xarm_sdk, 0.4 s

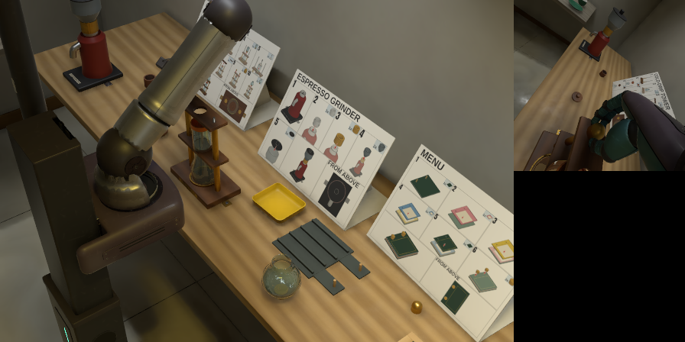R 416 360 287, 0 -1 -100, 18 98 0, 18, tips 13 27 124, 24 60 125, 6 60 125, -10 42 56, -22 42 51. Base. Camera -359 -1050 1377, 44 61 -65, 81 -59 0
arm.set_servo_cartesian([416.4, 360.2, 286.9, -179.7, 0.1, 169.6])
arm.set_gripper_position(159)
arm.move_thumb(13.2, 27.2, 124.2)
arm.move_index(23.7, 60.4, 124.9)
arm.move_middle(6.3, 60.0, 125.0)
arm.move_ring(-10.1, 41.9, 56.4)
arm.move_little(-21.8, 41.6, 51.2)
base.move(0.0, 0.0, 0.0)

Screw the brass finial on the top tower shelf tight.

arm.set_servo_cartesian([416.3, 358.8, 286.7, -180.1, 0.4, 140.9])
arm.set_gripper_position(30)
arm.move_thumb(17.8, 43.2, 120.2)
arm.move_index(22.3, 52.8, 122.3)
arm.move_middle(5.7, 52.4, 122.2)
arm.move_ring(-10.6, 41.6, 56.8)
arm.move_little(-21.4, 41.6, 51.1)
base.move(0.0, 0.1, 0.0)
